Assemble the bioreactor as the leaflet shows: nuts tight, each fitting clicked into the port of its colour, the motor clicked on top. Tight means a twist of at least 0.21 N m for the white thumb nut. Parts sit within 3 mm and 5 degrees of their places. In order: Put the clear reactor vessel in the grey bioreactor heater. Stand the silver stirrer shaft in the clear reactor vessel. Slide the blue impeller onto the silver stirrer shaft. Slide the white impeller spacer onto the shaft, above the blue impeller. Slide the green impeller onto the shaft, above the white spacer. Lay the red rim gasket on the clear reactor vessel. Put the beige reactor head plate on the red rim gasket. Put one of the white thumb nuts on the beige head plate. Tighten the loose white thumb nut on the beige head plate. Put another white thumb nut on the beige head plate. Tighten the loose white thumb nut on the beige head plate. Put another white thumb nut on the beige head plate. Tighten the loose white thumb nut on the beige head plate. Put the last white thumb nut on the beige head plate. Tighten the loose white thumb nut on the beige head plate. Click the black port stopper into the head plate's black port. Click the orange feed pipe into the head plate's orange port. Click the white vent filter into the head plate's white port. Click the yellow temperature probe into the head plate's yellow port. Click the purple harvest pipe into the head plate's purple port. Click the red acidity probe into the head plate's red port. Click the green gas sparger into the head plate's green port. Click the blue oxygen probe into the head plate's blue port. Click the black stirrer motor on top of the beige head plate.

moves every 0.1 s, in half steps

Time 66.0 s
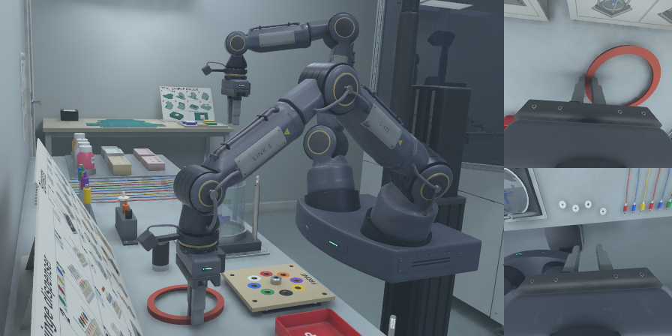C511 R488538622500600500461500592030e565466632 L482605447500600500462500592011e537504484

hold
hold
hold
L501478502
L502452506
R503498501 L502424518500504500500
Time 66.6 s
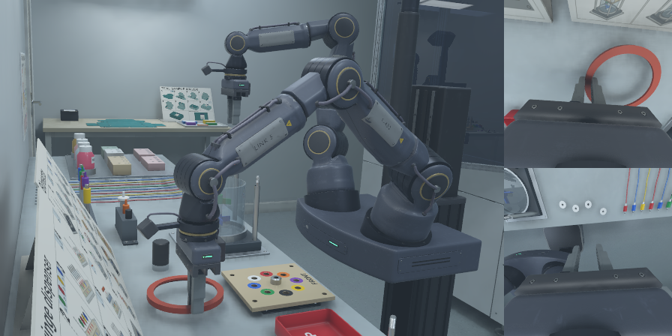C511 R488538622500600500461500592030e565466632 L482600447500600500462500592011e538501485

L504406533500508500500
L503400546500510500500
L504400550500512500500e529450538
L503402553500512500500
L502406558502512499500
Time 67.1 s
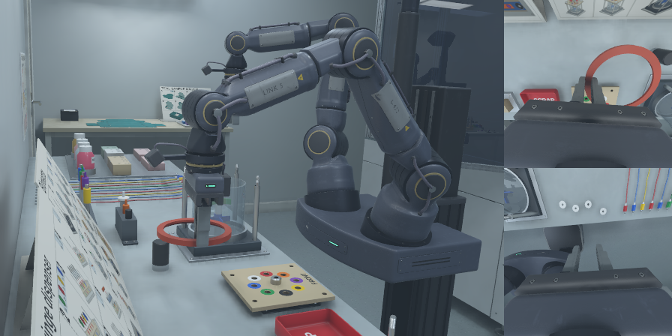C511 R488538622500600500461500592030e565466632 L482571461499600500472500596011e547487494

L503410567502514499500
L504418576500514500500
L504432588500514500500
L505444597500514500500
L505460604502516499500
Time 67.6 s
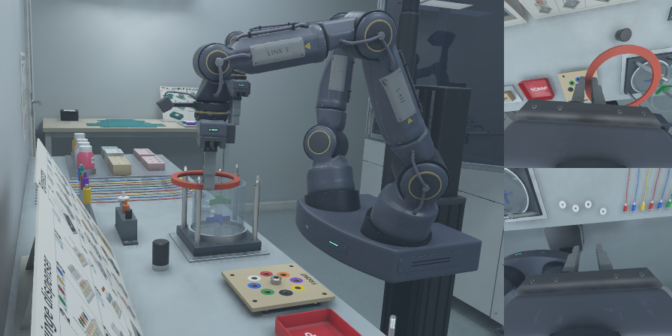C511 R488538622500600500461500592030e564466632 L483553483499600500485500599011e556478503

L504474607502514499500
L505484608500514500500
L505492608500514500500
L505500611500512500500
L503506612502512499500
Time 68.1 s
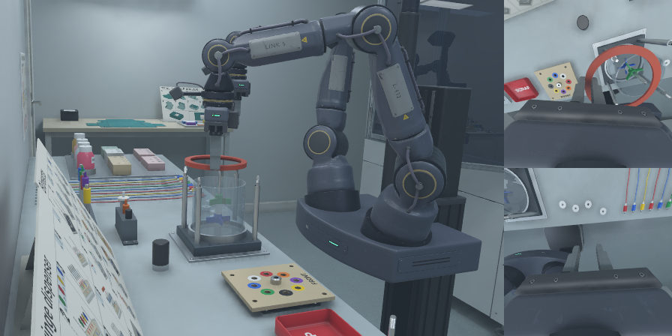C511 R488538622500600500461500592030e564466632 L483551513500600499497501600011e560474512

L505512601502512499500
L505518589501510502500
L503530557501506502500
L502540529
L501540509502502499500e487506513
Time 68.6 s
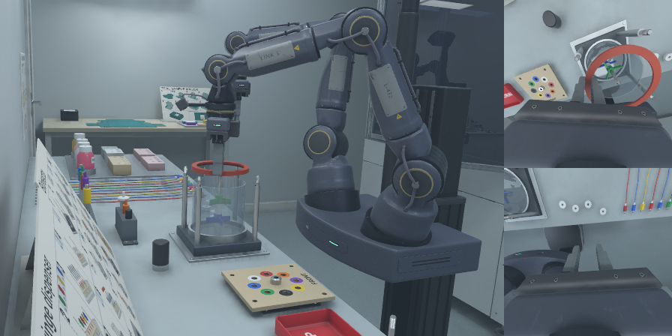C511 R488538623500600500461500592030e564466632 L484559530500600500504500600011e558474519

L503534501e489506509
L504518500
L503504498
hold
L502498499
hold
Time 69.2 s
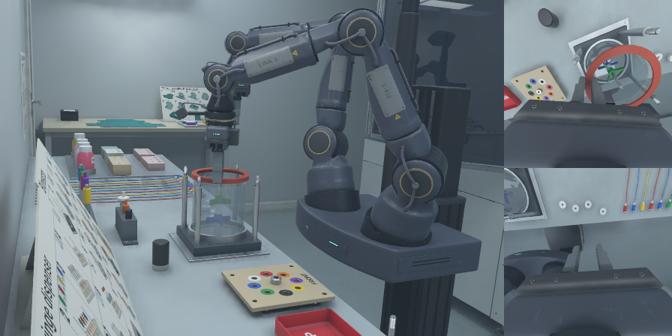C511 R488538623500600500461500592030e564467632 L484562530500600500504500600011e556475520

L501502497
L500504496
L500506496
L503508498
L504510500
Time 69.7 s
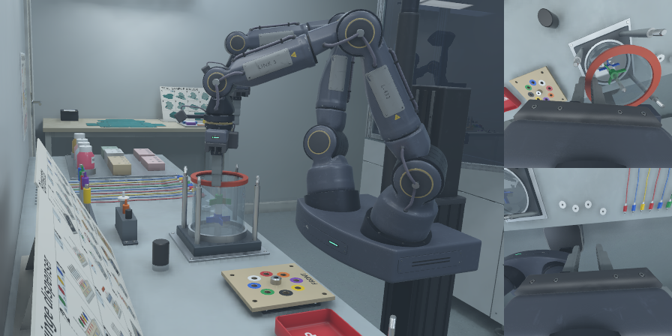C511 R488538623500600500461500592030e564467632 L483564529500600500504500600011e555476520

L502508499
L502508499
L503508501
L503508501
L503506498
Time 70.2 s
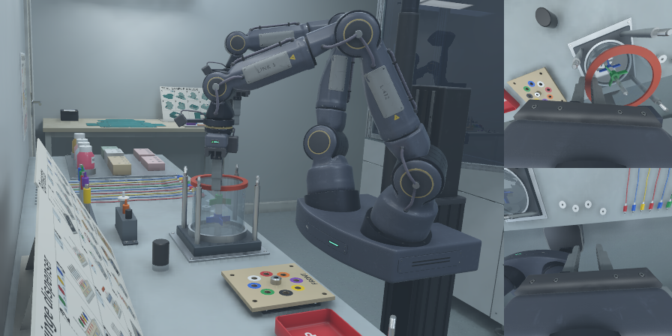C511 R488538623500600500461500592030e564467632 L483566530500600500504500600011e555476520

L503504498
L502498499
hold
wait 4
L504498500500500500515
hold
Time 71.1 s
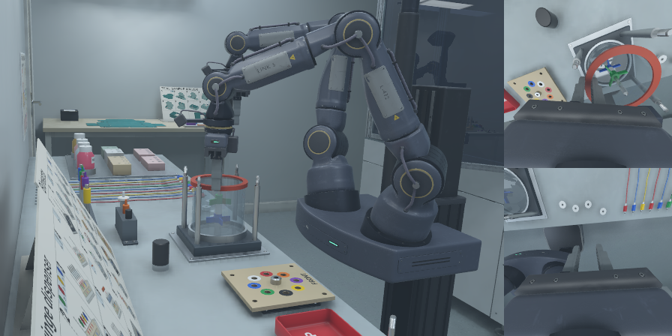C511 R488538623500600500461500592030e564467632 L483566529500600500504500600011e555476520

hold
hold
hold
L502500499
hold
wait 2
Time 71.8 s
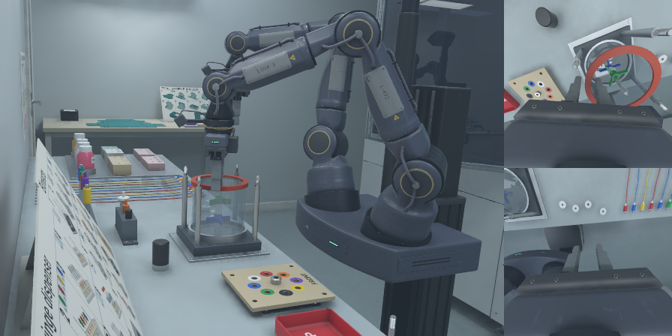C511 R488538623500600500461500592030e564467632 L483566529500600500504500600026e555476520

L502480499500500500510
L502460499
L504446500
L507446496
L514460481501496502500
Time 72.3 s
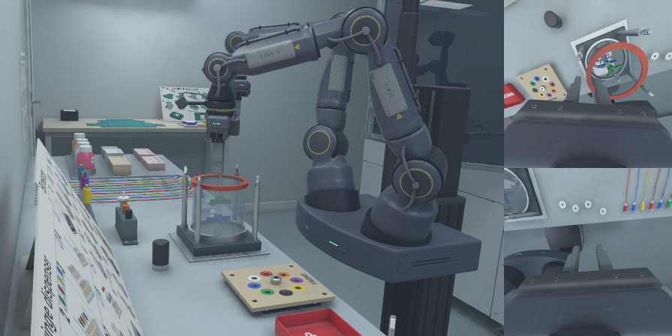C511 R488538623500600500461500592030e564467632 L484555529500600500504500600026e558474519

L527484464500490500500
L543512441500484500500
L553532428500482500500
L556542424500480500500
L556548424500480500500
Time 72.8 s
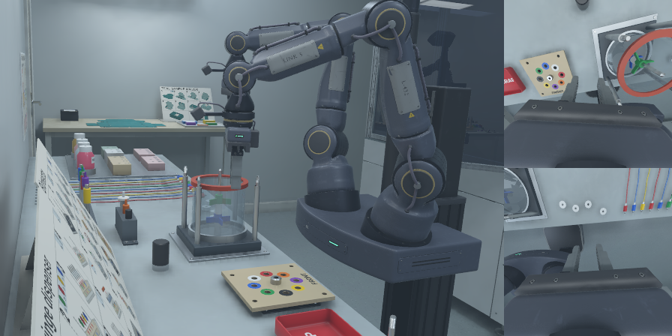C511 R488538622500600500461500592030e564467632 L496562512500600501488499599036e567471512

L554550425498480501500
L552552426498482501500
L550552430500482500500
L551554432500482500500
L553560430500482500500
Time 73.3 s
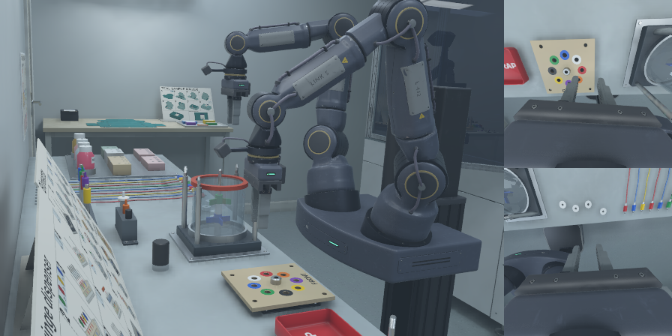C511 R488538622500600500461500592030e564467632 L508575494499600500472500596036e571471504

L549560435500484500500
L542564442499484498500
L532562458500488500500
L518550476
L509532492498498501500
